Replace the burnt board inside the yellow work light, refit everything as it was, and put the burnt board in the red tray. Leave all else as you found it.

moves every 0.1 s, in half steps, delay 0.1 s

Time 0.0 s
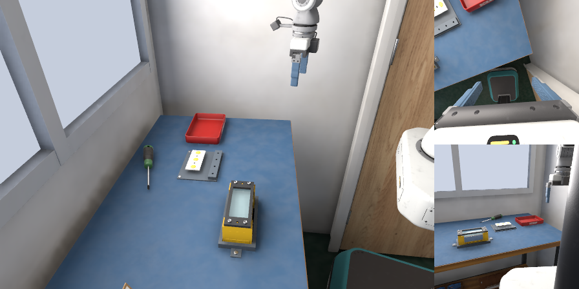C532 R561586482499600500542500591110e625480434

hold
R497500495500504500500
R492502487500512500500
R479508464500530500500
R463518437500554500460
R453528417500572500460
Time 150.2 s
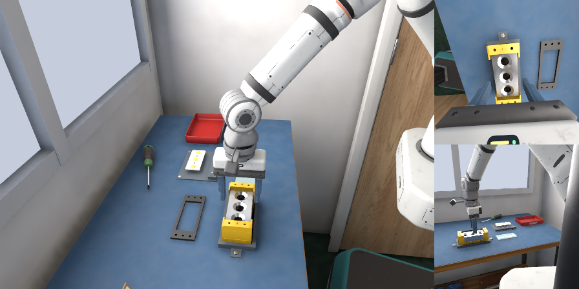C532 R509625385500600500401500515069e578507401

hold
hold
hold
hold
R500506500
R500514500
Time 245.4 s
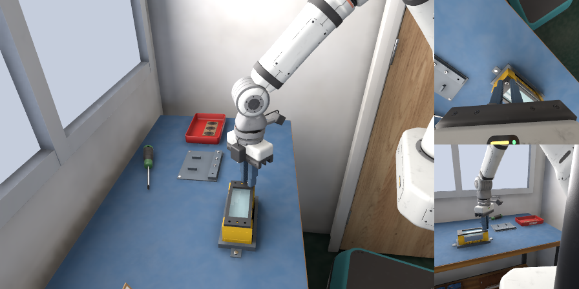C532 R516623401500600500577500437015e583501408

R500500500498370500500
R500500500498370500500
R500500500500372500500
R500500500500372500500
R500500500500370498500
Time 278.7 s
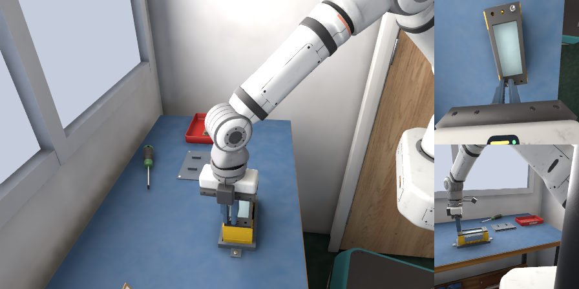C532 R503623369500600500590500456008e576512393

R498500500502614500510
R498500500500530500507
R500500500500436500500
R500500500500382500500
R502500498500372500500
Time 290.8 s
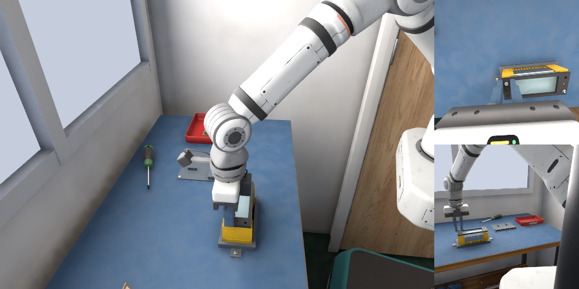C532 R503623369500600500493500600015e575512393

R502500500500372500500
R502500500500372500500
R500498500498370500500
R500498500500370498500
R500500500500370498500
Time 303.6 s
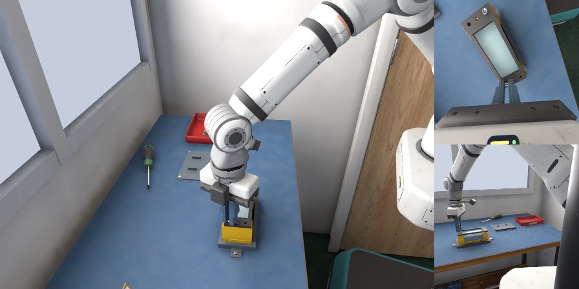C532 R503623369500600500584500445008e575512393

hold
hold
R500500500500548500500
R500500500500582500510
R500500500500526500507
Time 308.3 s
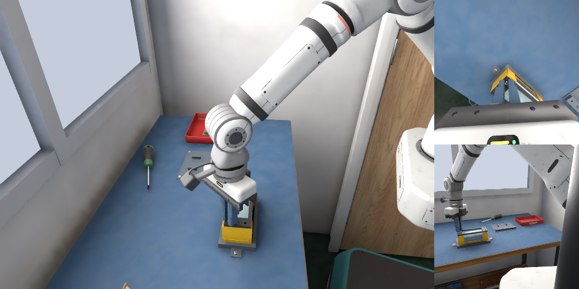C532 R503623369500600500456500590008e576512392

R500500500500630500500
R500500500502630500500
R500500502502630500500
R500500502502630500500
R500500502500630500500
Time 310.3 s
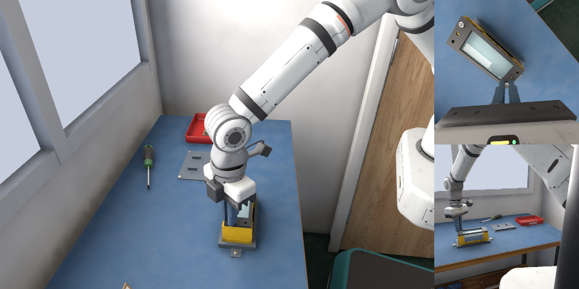C532 R503623369500600500555500417014e575512393

hold
hold
hold
hold
hold
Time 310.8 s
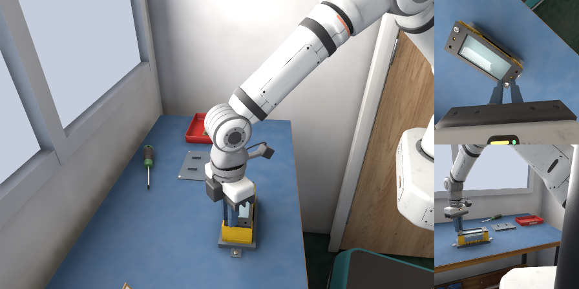C532 R503623369500600500554500416015e575512393

hold
R499486504500496500500
R499474516500486500500
R497474546500460500500
R494486578500432500500
R489496604500410500500
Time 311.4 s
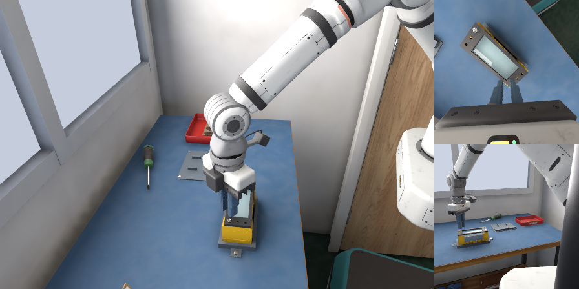C532 R502619377500600500573500432015e577510397

R487498615500400498500
R487500619500394498500
R487502619500394498500
R489504620498394500500
R489508620498394500500
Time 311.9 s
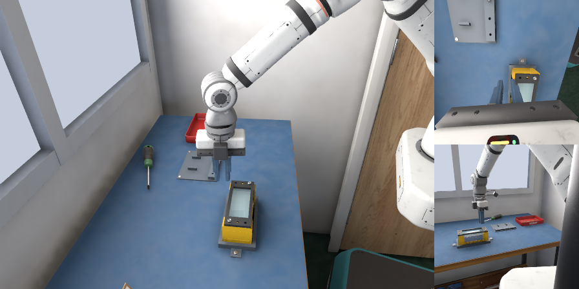C532 R499620407500600500599500515015e575509412

R489522620500392500500
R489538618500392500500
R487548617500394500500
R488552614500398500500
R491546596500414500500
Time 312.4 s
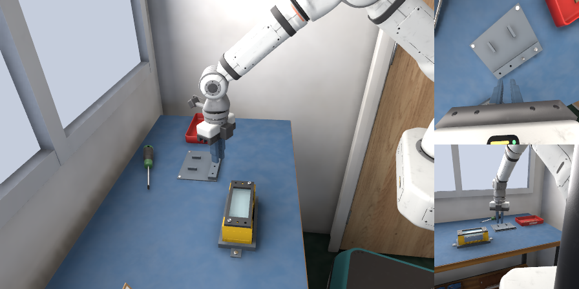C532 R496629437500600500548500587015e570516427

R494534572500434500500
R496518540502460500500
R499510516502482500500
hold
hold
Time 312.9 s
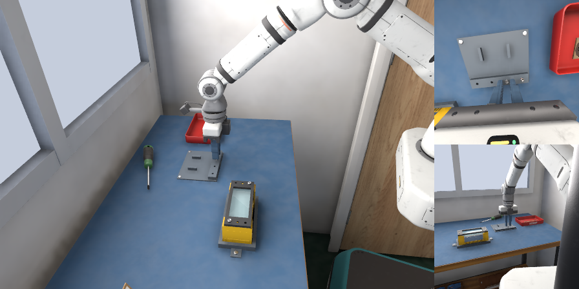C532 R495634447500600500518500598015e567520433

hold
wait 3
R500506500
R500512500
R500514500
R500512500
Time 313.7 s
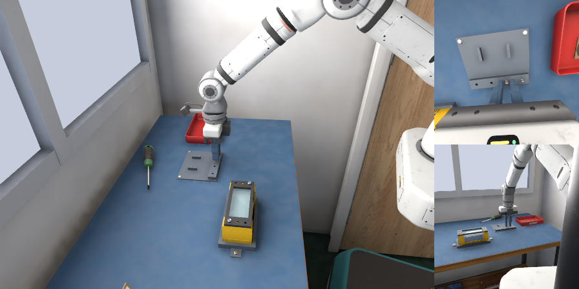C532 R495636447500600500518500598015e567521433

hold
hold
hold
R500498500500500500485
hold
hold
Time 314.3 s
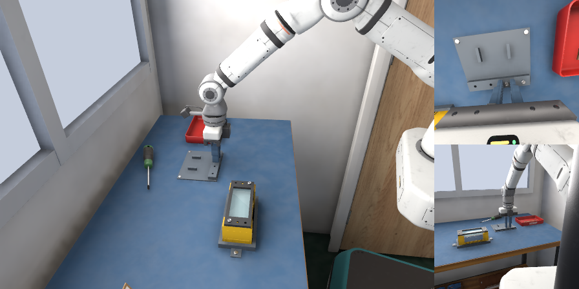C532 R495637447500600500518500598014e566522433

hold
hold
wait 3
R500494500
R500484500
R500464500
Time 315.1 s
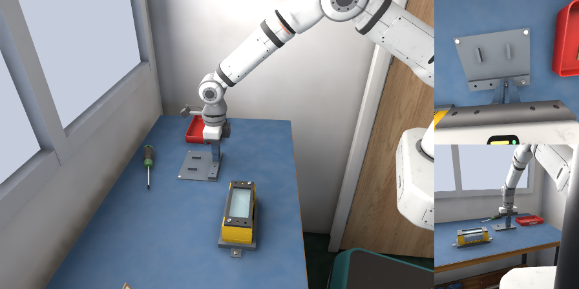C532 R494636447500600500518500598008e567521433

R503446496500496500500
R505432485500480500500
R508428465500458500500
R512436439500426500500
R517450418498398500500
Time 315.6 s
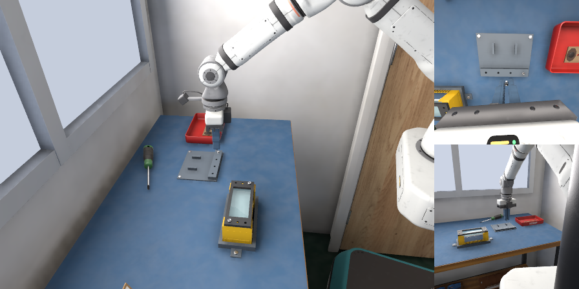C532 R496620441500600500490500600008e573512428

R519470408498384500500
R520488404498382498500
R520498404500380498500
R520500404500380500500
R521498406498380500500
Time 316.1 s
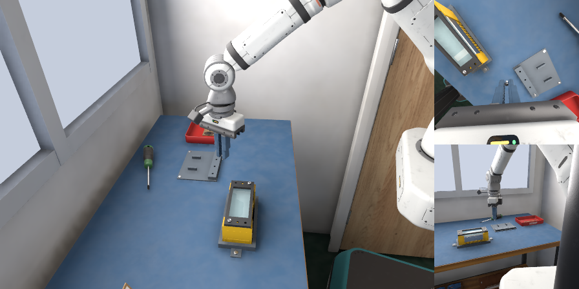C532 R501616417500600501410500543008e578506416

R521500406498380500500
R519500406498380500500
R520500404498380500500
R522498404498380498500
R520500404500380500500
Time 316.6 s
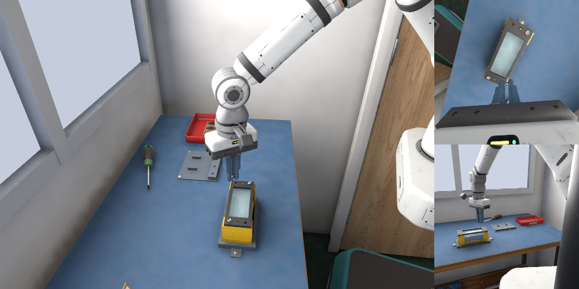C532 R506616393500600500418500443008e580504405

R520500404500380500500
R519500406498382500500
R517500418498394498500
R515504432498412500500
R509512455498444500500
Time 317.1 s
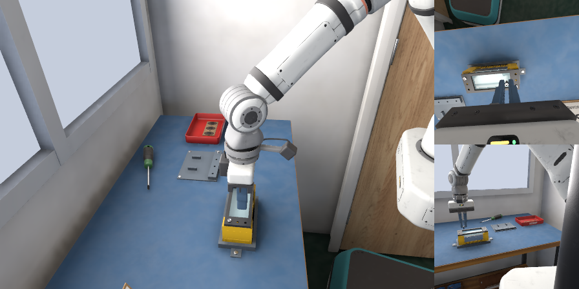C532 R511617371500600500499500400008e582505394

R505520479500472500500
R501516494500490500500
hold
hold
hold
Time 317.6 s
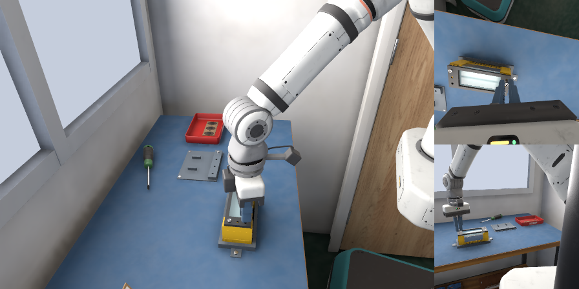C532 R511619368500600500512500401008e582506392

R500500502
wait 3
R500502500
R500504500
R500506500
R500508500
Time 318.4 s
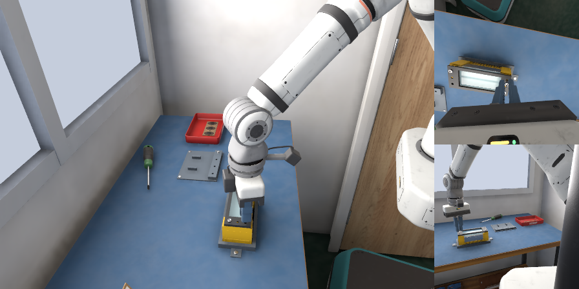C532 R511620368500600500512500401008e581506392

R502510500
R502512500
R500512500
R500510500
R500508500
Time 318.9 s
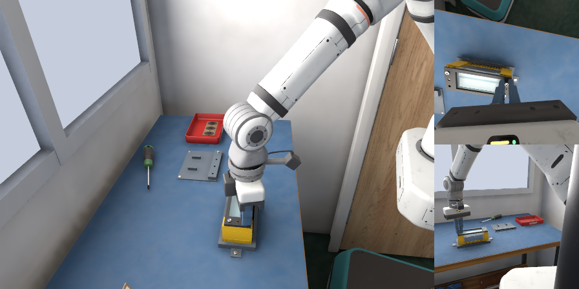C532 R511623368500600500512500401008e580507392

R500500500
hold
hold
hold
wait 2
R500500500500550500500
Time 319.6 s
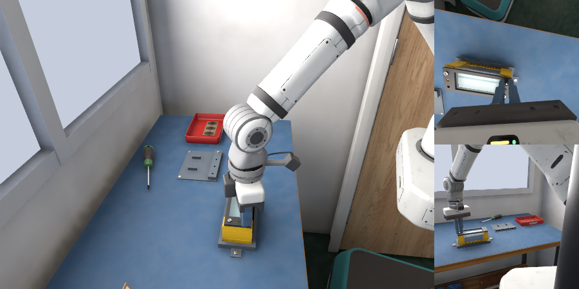C532 R511623368500600500512500401008e580507392

R500500500500600500500
R500500502500628500500
R500500502502628500500
R500500502502628500500
R500500502502628500500
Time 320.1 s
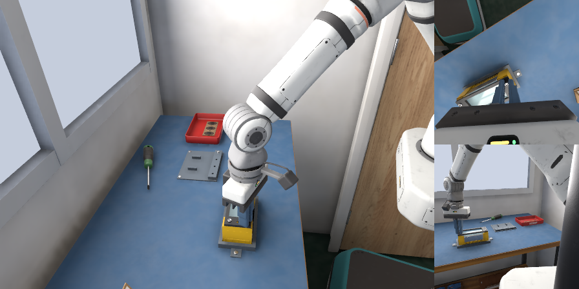C532 R511623368500600500431500428008e580508392

R500500502502630500500
R500500502502630500500
R502500502502628500500
R502500502502628500500
R502500502502630500500
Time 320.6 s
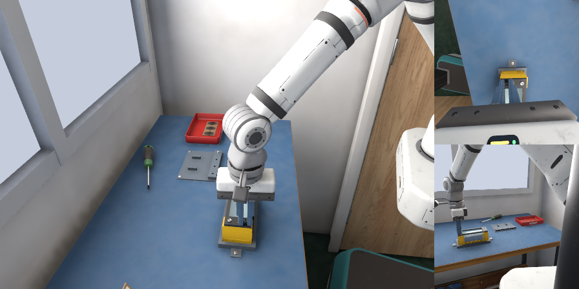C532 R511623368500600500405500531008e580508392

R500500502502630500500
R500500502502630500500
R502500502502628502500
R502500502502628502500
R502500500500628500500
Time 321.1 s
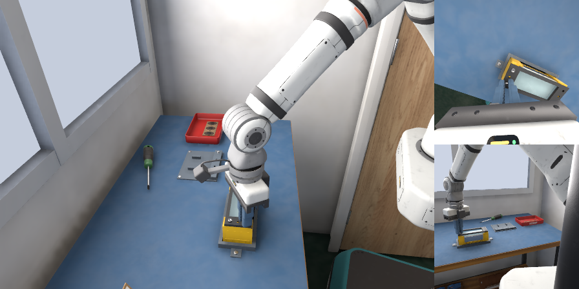C532 R511623368500600500487500599008e580507392

R500500500500630500500
R500500500502630500500
R500500500502630500500
R500500500500628502500
R500500500500628502500
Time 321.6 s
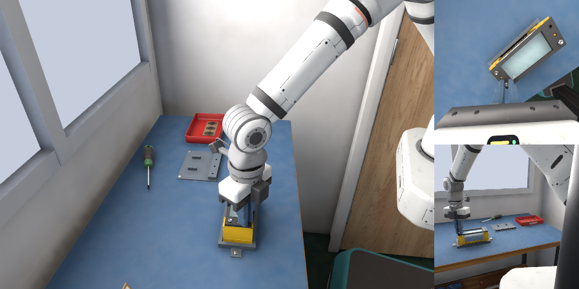C532 R511623368500600500577499564008e580508392

R500500500502628502500
R500500500502630500500
R498500500500630502500
R498500500500630502500
R500500500502612502510
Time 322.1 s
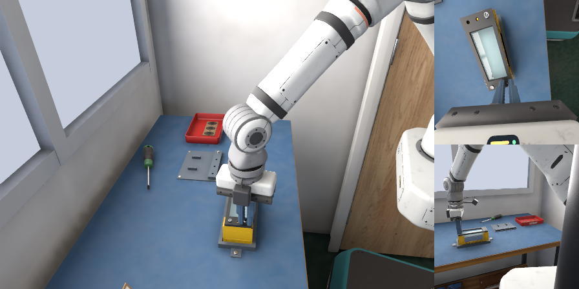C532 R511623368500600500586500448008e580507392

R500500500502530500507
R500500500500438500500
R500500500498384500500
R500500500498372500500
R500500500500370500500
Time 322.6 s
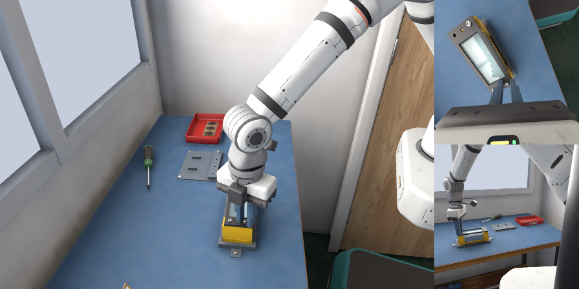C532 R511623368500600500594500465015e580507392

R500500500500370500500
R500500500500370498500
R500500500500372498500
R500500500500372498500
R500500500498370500500
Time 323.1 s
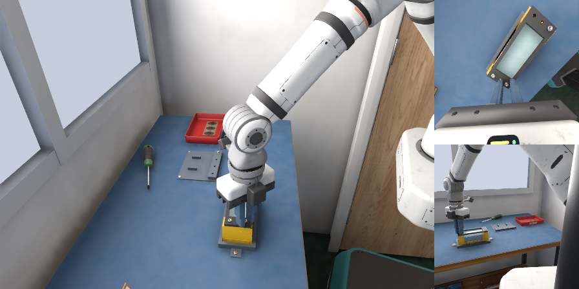C532 R511623368500600500572500569015e580508392

R500498500498370500500
R500500500498370500500
R500500500500372498500
R500500500500372498500
R500498500500372500500
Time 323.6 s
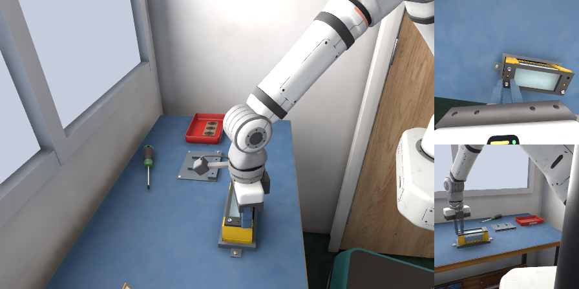C532 R511623368500600500469500595015e580508392

R502500500500370500500
R502500500500370500500
R500500500500370498500
R500498500498372498500
R500498500498372500500
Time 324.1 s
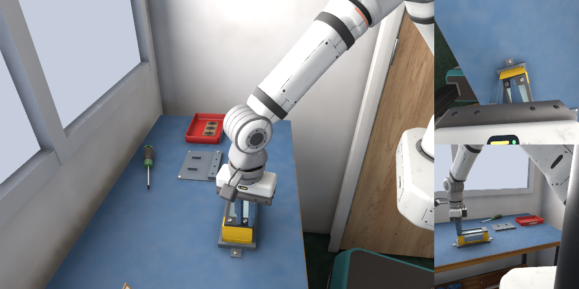C532 R511623368500600500401500512015e580508392

R500500500498372500500
R500500500500378500500
R500500500500420500500
R500500500500466500500
hold
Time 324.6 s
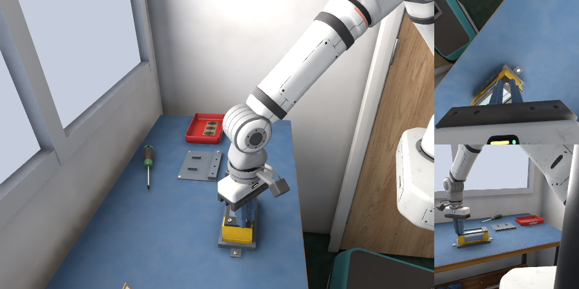C532 R511623368500600500429500429015e580508392

hold
hold
R500496500500550500485
R500496500500600500500
R500496500500628502500
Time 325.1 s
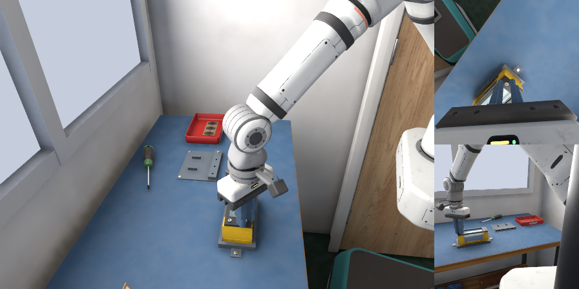C532 R511623368500600500411500455009e580508392

R502498500502630500500
R502498500502630500500
R500498500502628500500
R500498500500628502500
R500498500500630502500
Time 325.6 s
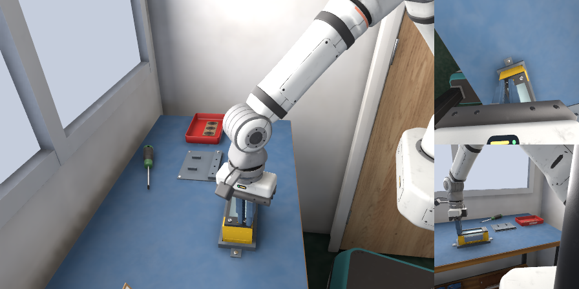C532 R511623368500600500420500561008e580507392

R500498500500630502500
R500498500502628500500
R500498500502628500500
R500498500500630500500
R500498502500630502500
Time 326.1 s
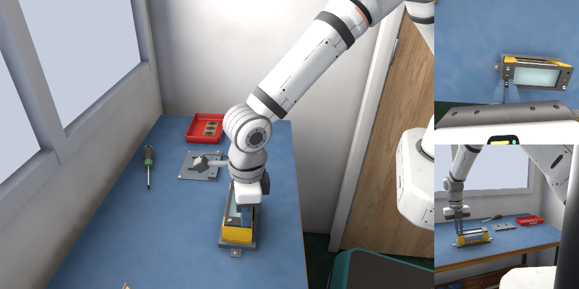C532 R511623368500600500520500598008e580507392

R500498502502630502500
R500498502502628500500
R500498502500628500500
R500498502500628500500
R502498502502630500500
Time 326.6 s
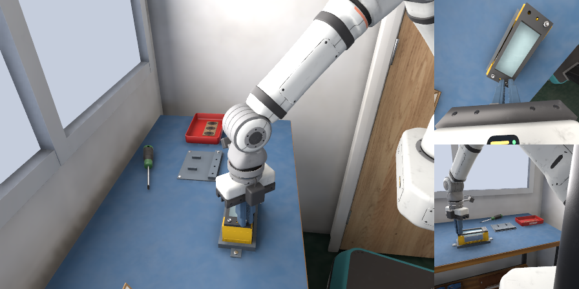C532 R511623368500600500594500535008e580508392

R502498502502630500500
R502498502502630502500
R500498502502630502500
R500498502502612500510
R500498502500528500507
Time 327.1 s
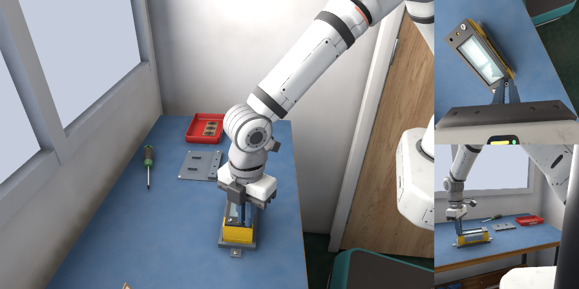C532 R511623368500600500566500425009e580508392

R500498502500438500500
R502500500500384500500
R500500498500372500500
R500500500500370500500
R500500500500370500500
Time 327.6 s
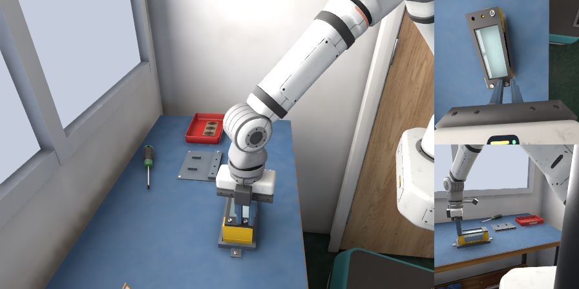C532 R511623368500600500600500498015e580507392

R500500500500370498500
R500500500500372498500
R500500500498372498500
R502500500498370500500
R500500500498370500500
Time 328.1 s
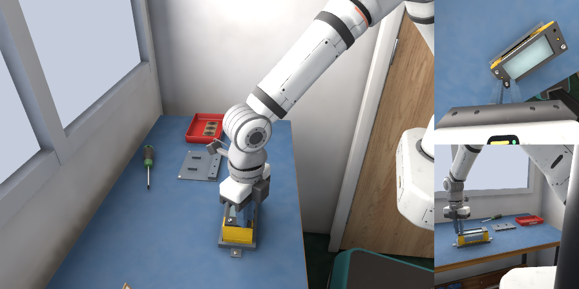C532 R511623368500600500545500589015e580507392

R500498500500372500500
R500498500500372498500
R500500500500370500500
R500500500500370500500
R500500500500372500500
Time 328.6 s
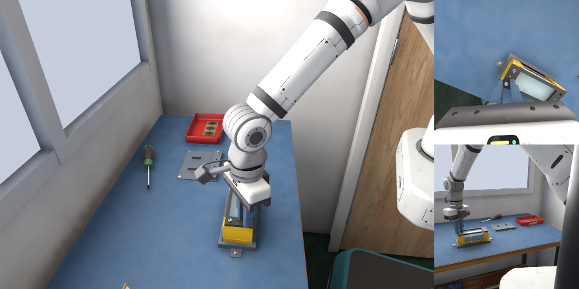C532 R511623368500600500439500579015e580507392

R500498500500372498500
R500500500500370498500
R500500500498370498500
R502500500498370500500
R502500500498372500500
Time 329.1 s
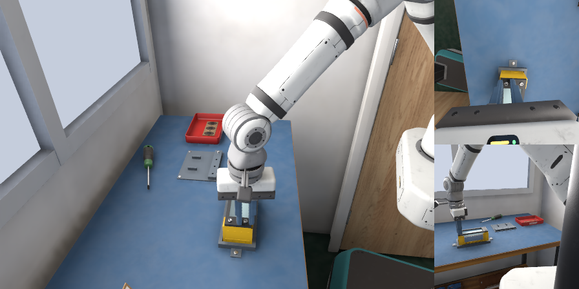C532 R511623368500600500402500479015e580508392

R502500500500372500500
R500500500500372500500
R500498500500370500500
R500498500498370500500
R500498500498378500500
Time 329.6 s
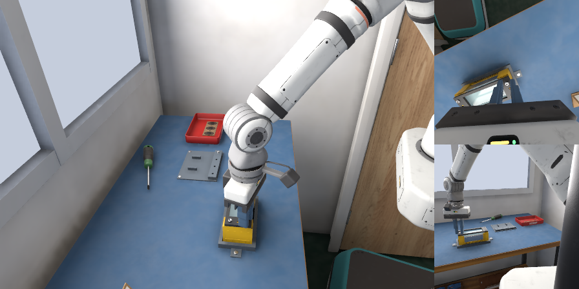C532 R511623368500600500477500403015e580507392

R500500500500422500500
R500500500500468500500
hold
hold
R500500500500550500485
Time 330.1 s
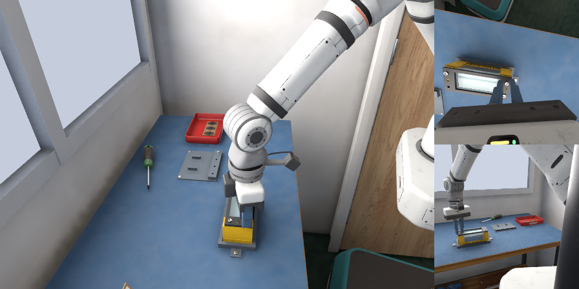C532 R511623368500600500512500401015e580507392

R500500500502600500500
R500500500502628500500
R500500500500628500500
R500500500500628502500
R500500500502628502500
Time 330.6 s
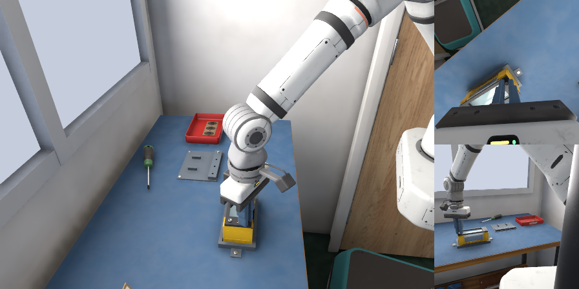C532 R511623368500600500423500436008e580507392

R500500500502630500500
R500500500500630500500
R500500500500630500500
R500500500500628502500
R498500500502628502500
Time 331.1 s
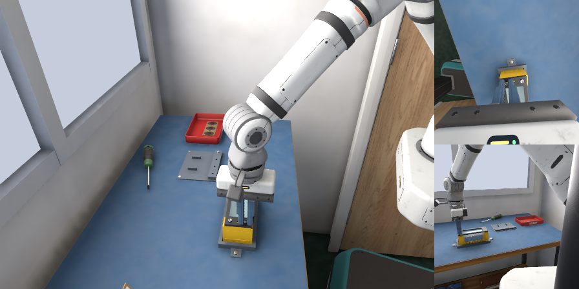C532 R511623368500600500409500542008e580507392

R498500500502630500500
R498500500500630500500
R500500500500630502500
R502500500502628502500
R500500500502628500500
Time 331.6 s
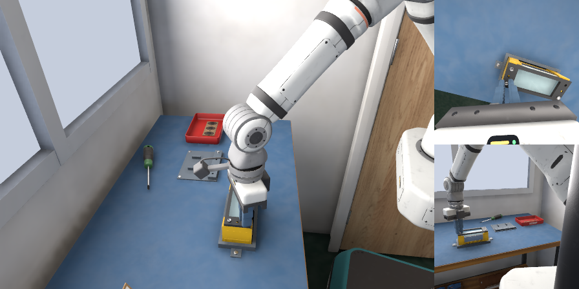C532 R511623368500600500487500599008e580508392

R500500500500628500500
R500500502500630500500
R500500502500630500500
R502500502502630500500
R502500502502628500500
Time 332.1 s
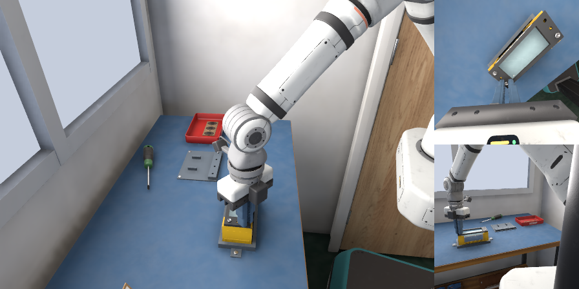C532 R511623368500600500589500545008e580508392

R502500502502628500500
R500500502502630500500
R500500502502630500500
R500500502502630502500
R502500502502612502510
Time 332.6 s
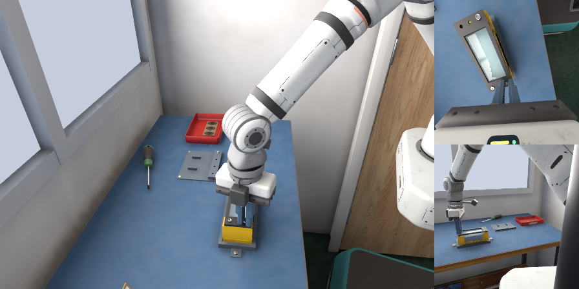C532 R511623368500600500579500439008e580508392

R502500502502530500507
R502500502500438500500
R500500502500382500500
R500498500500370500500
R500498498500370498500
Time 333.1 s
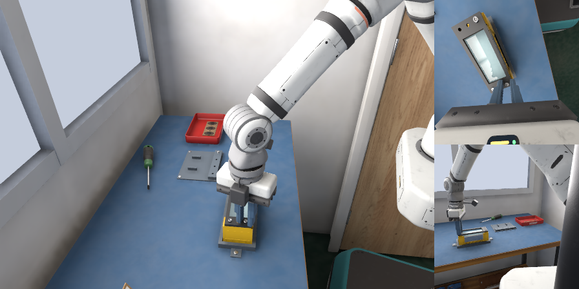C532 R511623368500600500597500476015e580507392

R500498500500370498500
R500500500498370500500
R500500500498372500500
R500500500500372498500
R500500500500372498500
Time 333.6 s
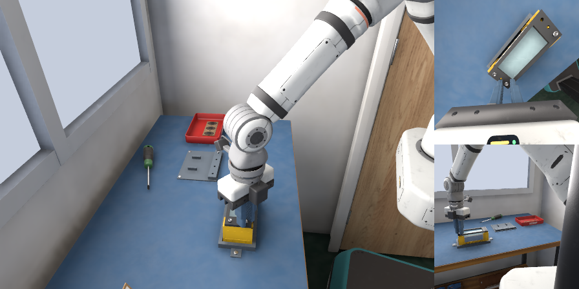C532 R511623368500600500564500577015e580507392

R500500500498370500500
R500500500498370500500
R500498500500370500500
R500500500500372500500
R500500500500372498500
